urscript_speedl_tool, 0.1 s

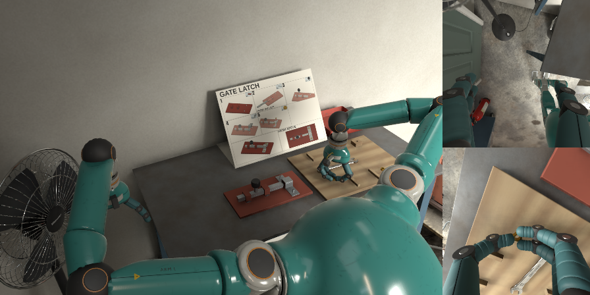R 338 918 1133, 1 100 -1, -79 1 61, 2, tips 0 -11 129, 12 8 131, -12 8 130. L -309 735 753, 0 100 0, 86 0 51, 126, tips 0 75 145, 12 -74 147, -12 -74 147. Base. Camera 942, -4 55 83, 100 7 0

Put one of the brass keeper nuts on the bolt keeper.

speedl(in_tool([0.000, 0.000, -0.081, 0.00, 0.00, 0.00]), a=5) # right
rq_move(255) # right
set_thumb([0.000, 0.000, 0.000]) # right
set_index([0.000, 0.000, 0.000]) # right
set_middle([0.000, 0.000, 0.000]) # right
speedl(in_tool([0.000, 0.000, 0.000, 0.00, 0.00, 0.00]), a=5) # left
rq_move(0) # left
set_thumb([0.000, 0.000, 0.000]) # left
set_index([0.000, 0.000, 0.000]) # left
set_middle([0.000, 0.000, 0.000]) # left
set_base([0.000, 0.000, 0.00])
